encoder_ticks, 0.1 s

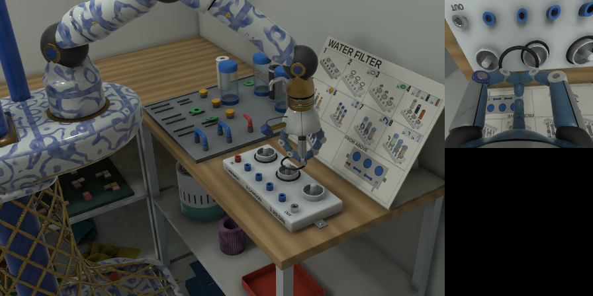R joints 48 54 6 75 -4 50 -100, 479 -395 87, 5 1 -100, 53 85 3, 2, tips 0 -6 133, 6 4 133, -11 7 133. Torso joints 585. Base. Camera -135 -1278 782, 36 77 -52, 89 -45 -6
2595,2667,2122,2897,2001,2613,915,2,0,-6,133,6,4,133,-11,7,133,585,0,0,2048

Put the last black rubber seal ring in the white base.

2618,2743,2124,2748,2001,2679,887,0,0,-3,131,1,1,129,-7,4,130,585,0,0,2048
